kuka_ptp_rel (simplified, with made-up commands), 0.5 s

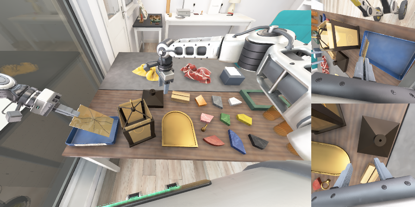R joints 90 26 -104 73 -85 77 -54, 533 -143 951, -1 0 -100, 98 18 -1, 58. L joints 95 67 -114 91 134 -67 -2, 421 267 975, -11 -63 -77, 13 76 -64, 2. Torso joints 472. Base. Head -11 50. Camera 115 -15 1340, 62 -13 -77, -20 -98 0

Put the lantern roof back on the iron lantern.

R: PTP_REL {A1 -5.45, A2 -17.33, A3 1.38, A4 -29.33, A5 1.47, A6 0.50, A7 -11.26}
L: PTP_REL {A1 -0.12, A2 -0.03, A3 0.12, A4 -0.19, A5 0.31, A6 -0.14, A7 -0.20}
L: GRIP(0.0)
